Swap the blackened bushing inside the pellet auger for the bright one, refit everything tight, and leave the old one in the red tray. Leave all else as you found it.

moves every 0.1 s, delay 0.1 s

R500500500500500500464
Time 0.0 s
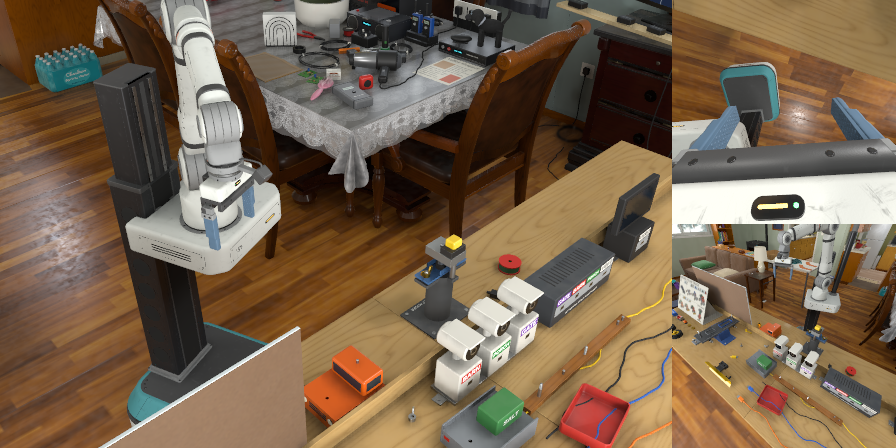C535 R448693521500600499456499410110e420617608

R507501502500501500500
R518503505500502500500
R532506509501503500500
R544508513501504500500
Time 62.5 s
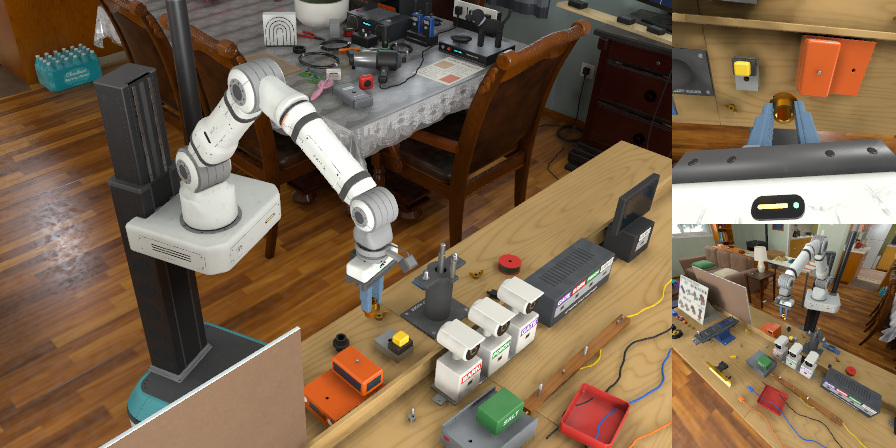C535 R520730515499600499441499419023e460640578

R536482539501491499500
R537482540500491500500
R537483540500491500500
R537484539500491500500
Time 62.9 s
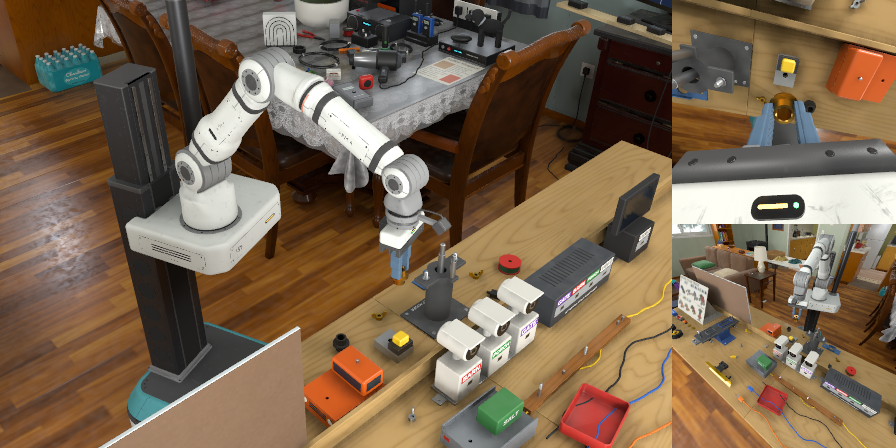C535 R536723531500600499452499412023e465639586

R537486539501491500500
R538487540500491500500
R537490540500491500500
R534494537500491499500
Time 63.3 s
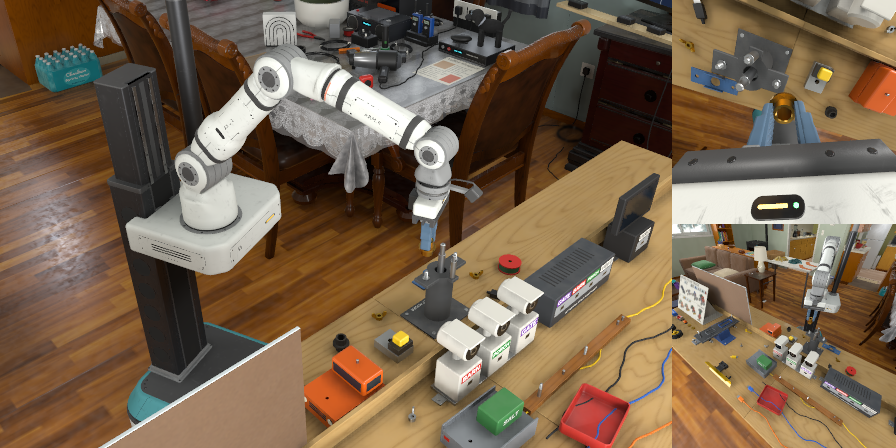C535 R551718548499600499464499407023e472641593

R524503525501494499500
R512510513501497500500
R503508504
hold
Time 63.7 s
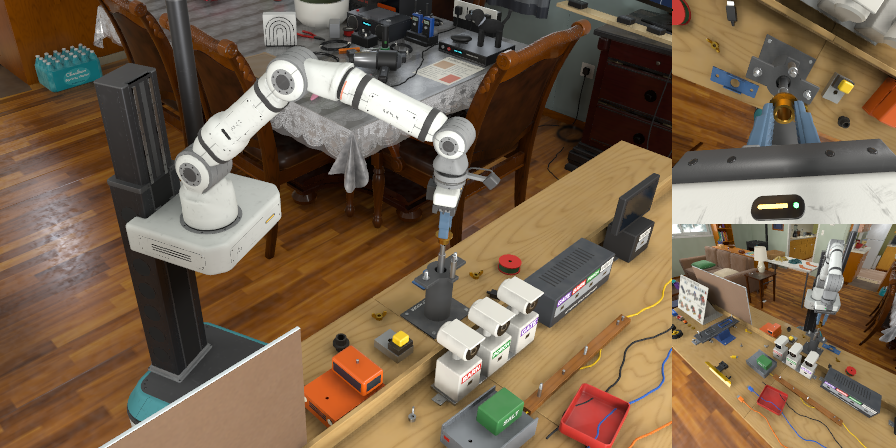C535 R558720555500600500470500405023e477643595

hold
hold
R500511499
R500522500
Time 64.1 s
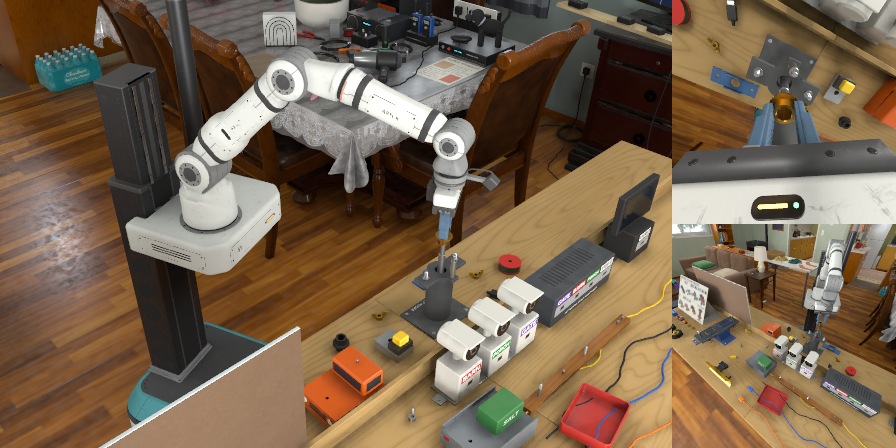C535 R558722555500600500470500405023e477643595

R500526500
R500521500
R499511500
R500504500
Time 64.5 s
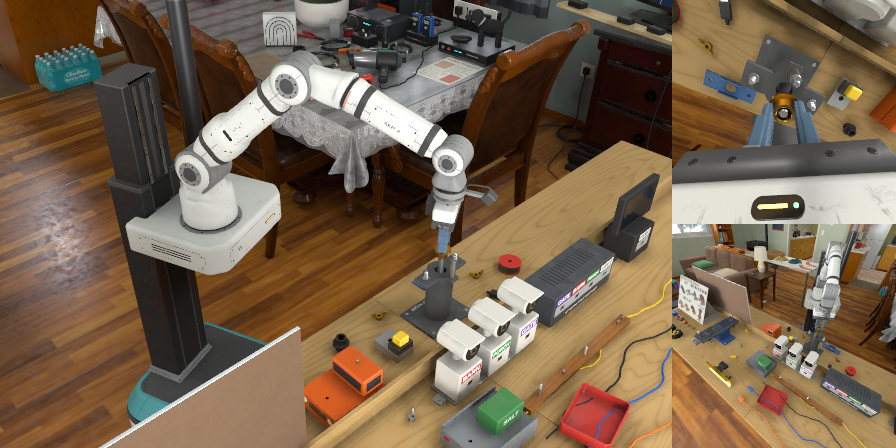C535 R558731555500600500470500405023e478645594

R500500500
hold
R500501500
R500509500
R500519500
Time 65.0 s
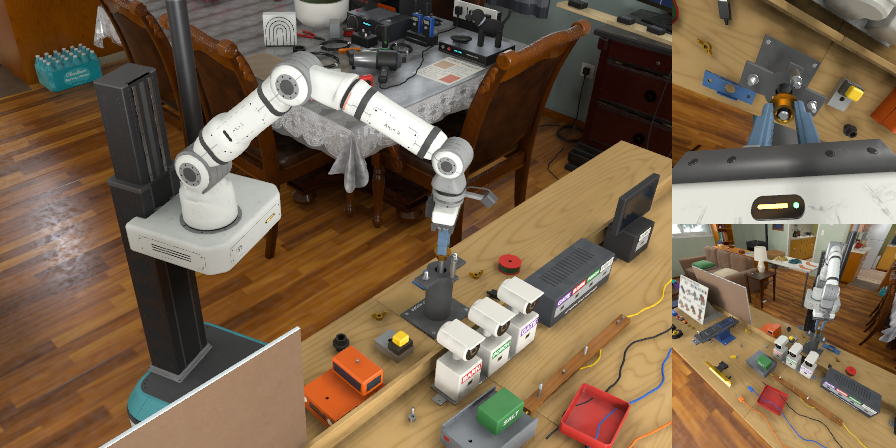C535 R558732555500600500470500405023e479646594

R500524500
R500523500
R500519500
R500515500
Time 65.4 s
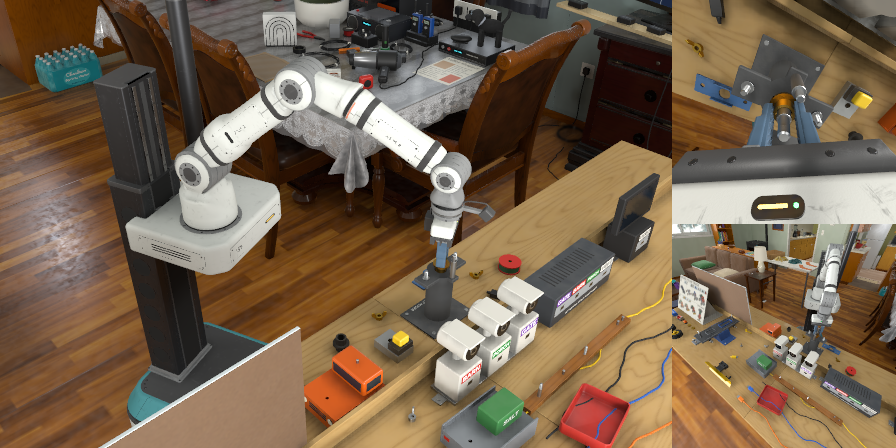C535 R558741555500600500470500405023e481648593

R500516500
R500521500
R500523500
R499523500500500501500
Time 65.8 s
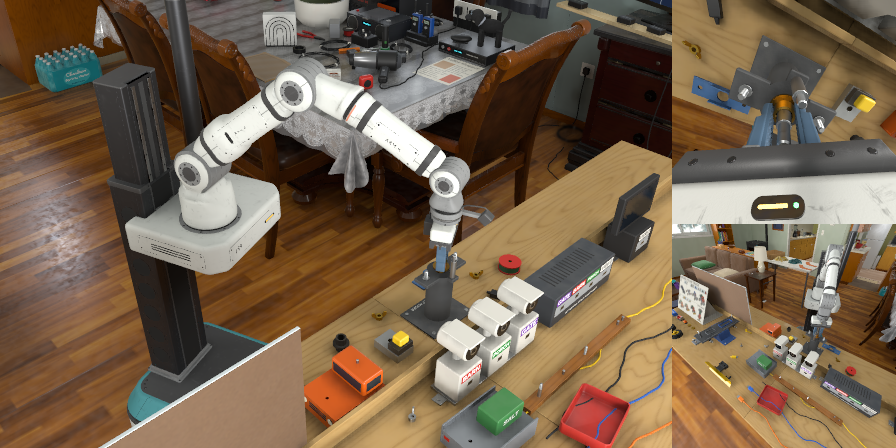C535 R558743555501600500470500405024e482649593

R499521500
hold
hold
R499511500
R499506500
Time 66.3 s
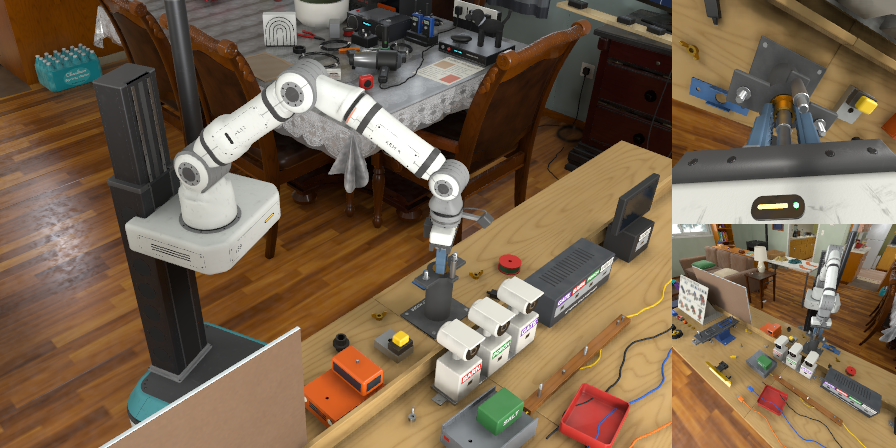C535 R558744555501600499470500405024e482649593

R499501500
R499498500
R499497500
hold
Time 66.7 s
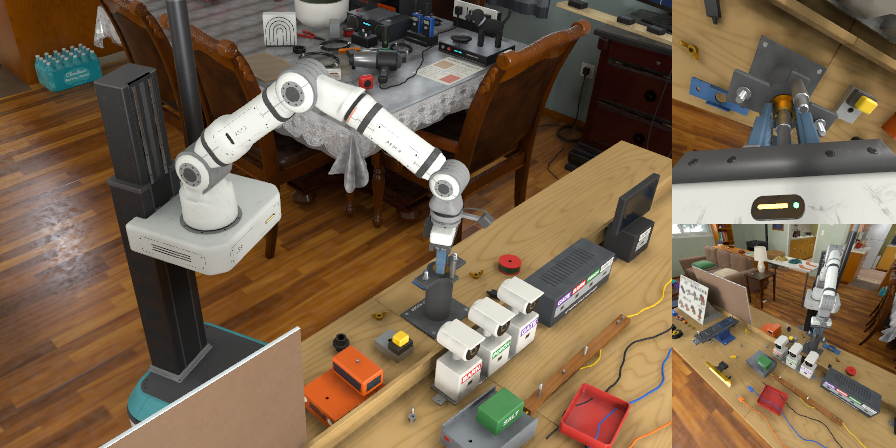C535 R558744555501600500470500405023e481649593

hold
R499497500500500501534
hold
hold
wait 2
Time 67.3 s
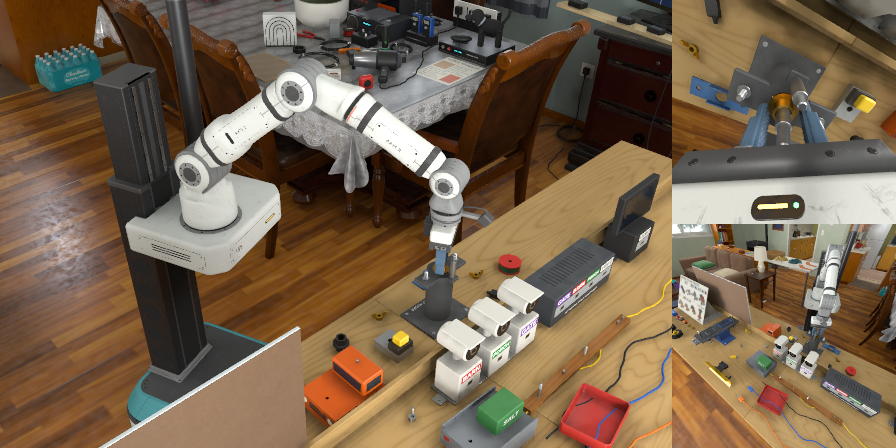C535 R558743555500600499470500405044e481648593

hold
R500500500
hold
hold
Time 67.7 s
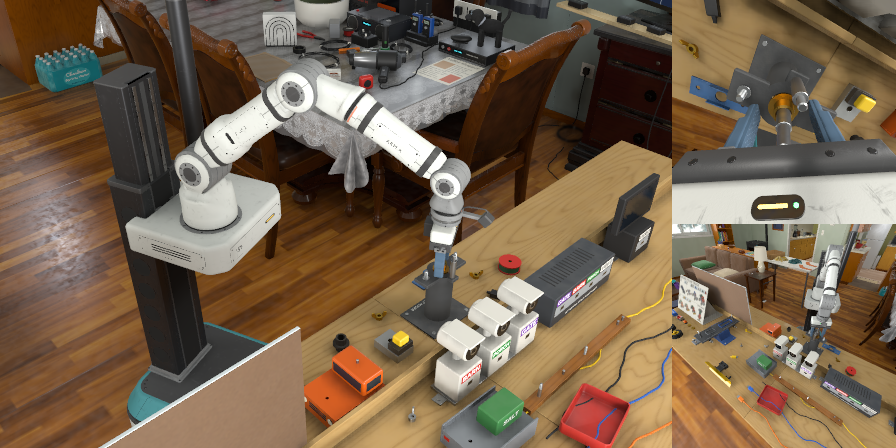C535 R558744555500600500470499405057e482649593

hold
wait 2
R500493500
R500483500
R500469500
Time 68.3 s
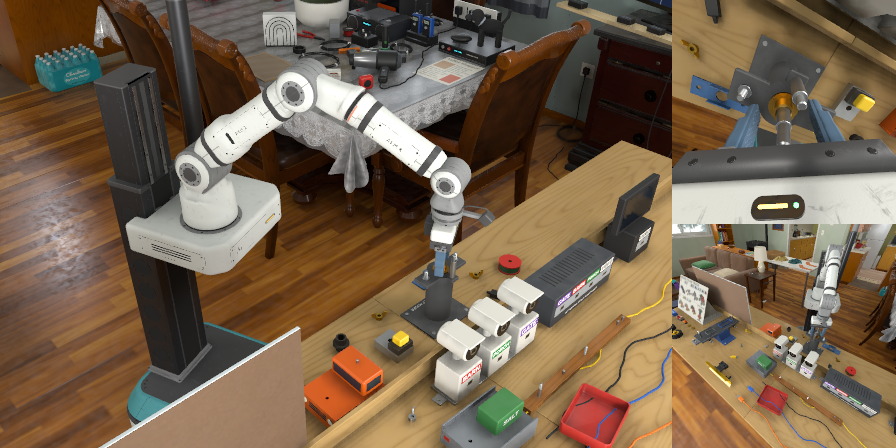C535 R558740555500600500470499405057e481648593

R499457501
R501455508500496500500
R503464520501489500500
R506482532501483500500
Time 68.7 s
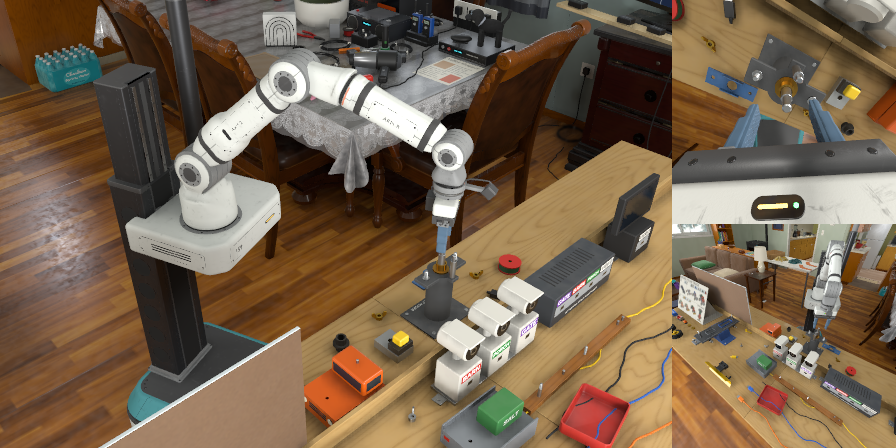C535 R559724559500600500477500403057e477643597

R507500540500481500500
R507514542500481500500
R507523540500481500500
R507529536500481500500
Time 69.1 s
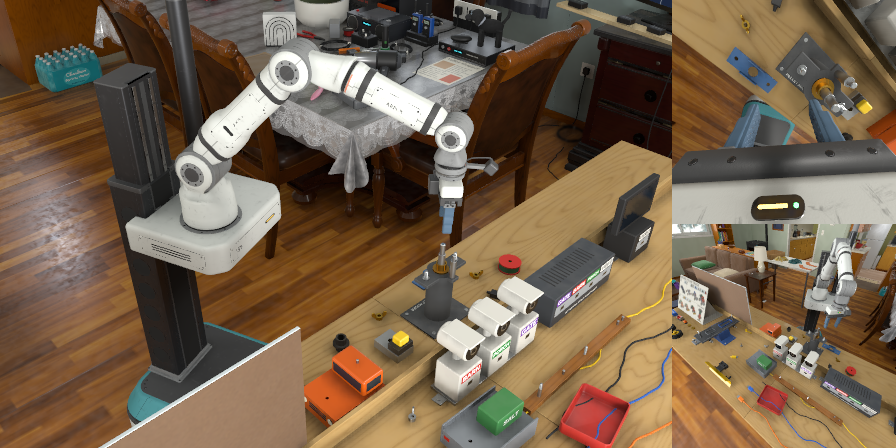C535 R562728576500600500504500400057e478641604

R506533533500481500500
R505536529501481500500
R504539525501482500500
R504542521500482500500
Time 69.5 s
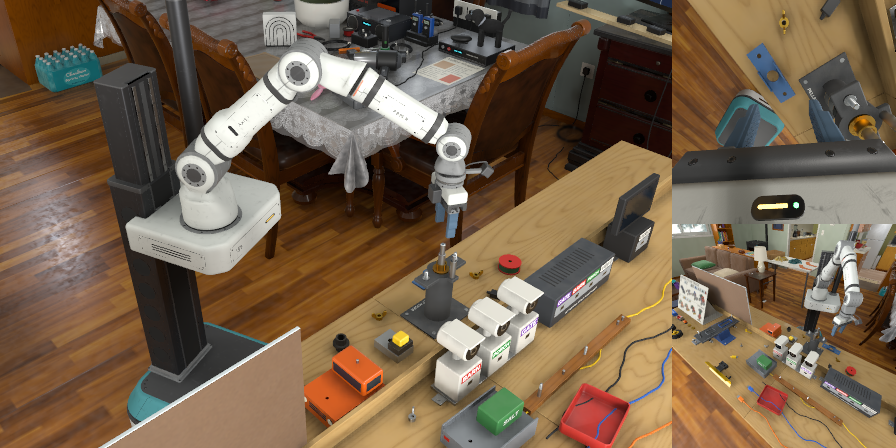C535 R564743588500600500532500405057e483644609

R503543518500481499500
R502544514500481499500
R501545509500481500500
R501542506500483500500
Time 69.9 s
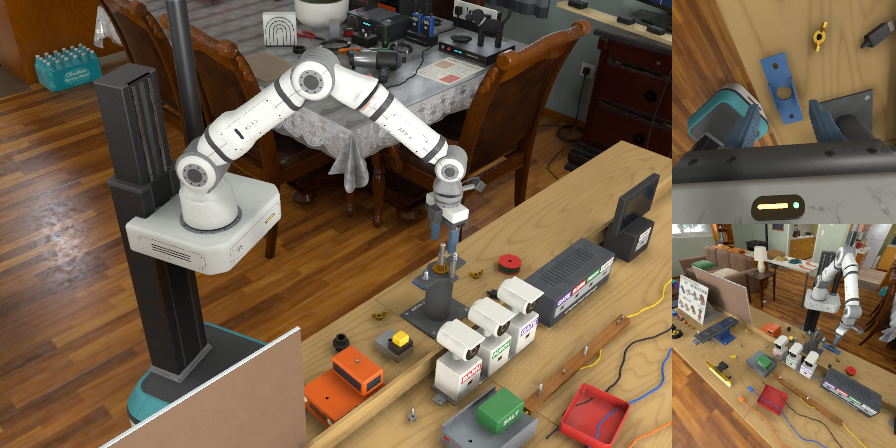C535 R565762594500600500557500418057e490651610

R500534503500487500500
R500520501500492499500
R500508500
R500501500500499500500
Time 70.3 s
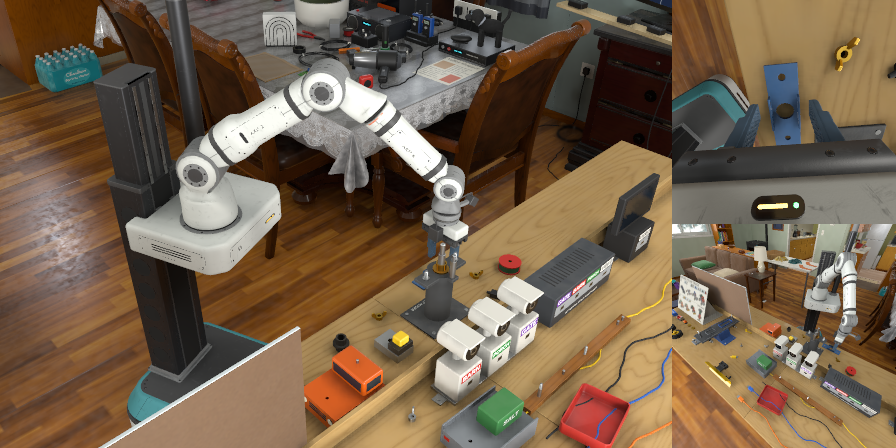C535 R565772595500600500567499426057e493656610

hold
hold
R499509500
R499519500
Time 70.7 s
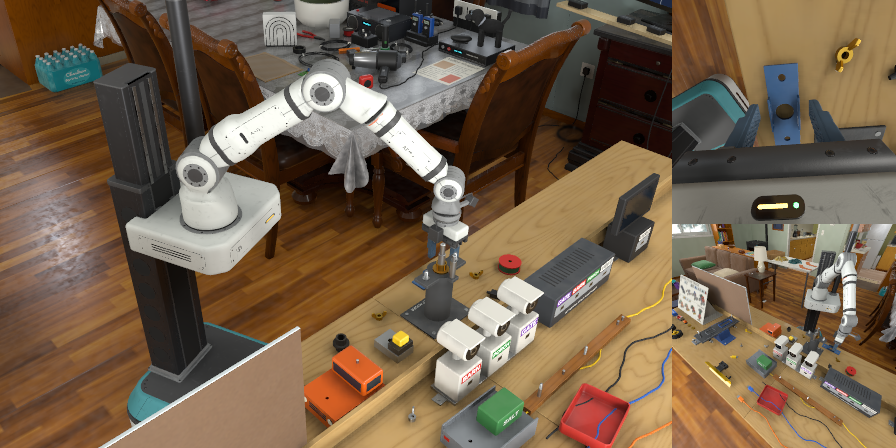C535 R565773595500600500567500426057e494657610

R500521500
R501515500
R500507500
hold
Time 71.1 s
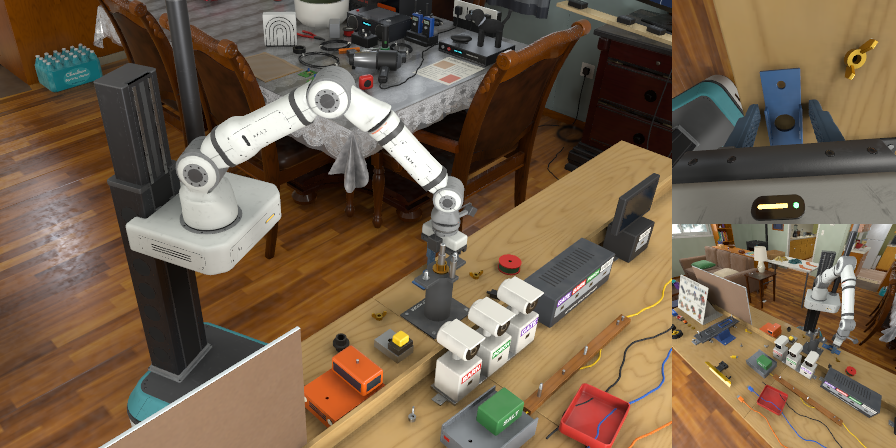C535 R566779595500600500567500426057e496660609

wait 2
R500500500500500500460
R500500500500500500460
R500500500500500500460
R500499500500500500460
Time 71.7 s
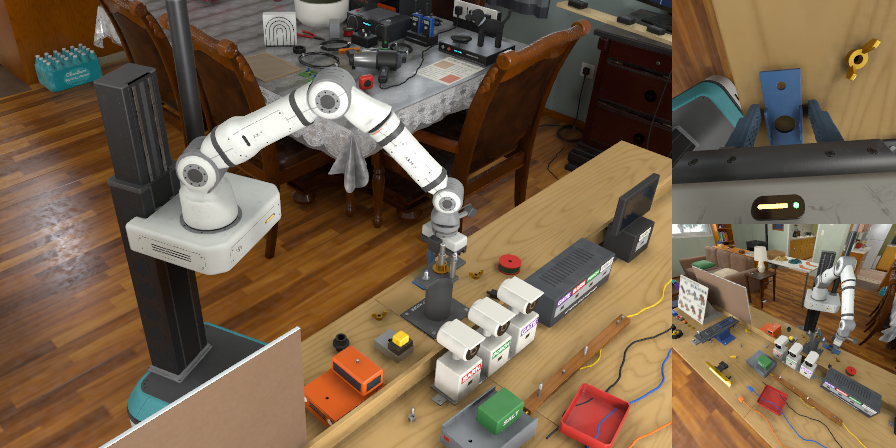C535 R565780595500600500567500426047e496660609

R500499500500500500460
R500499500500500500490
R499493500500500500490
R499482500500500500490
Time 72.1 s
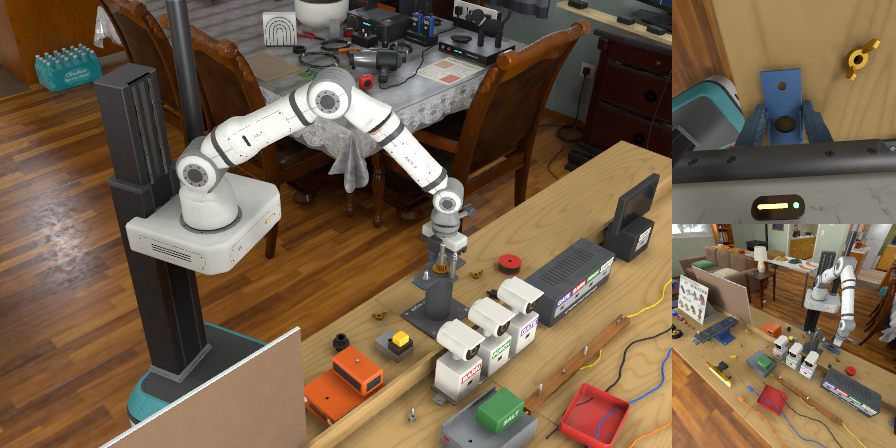C535 R566779595500600500567500426042e496660609

R500467499
R500453498
R500445495
R499444492
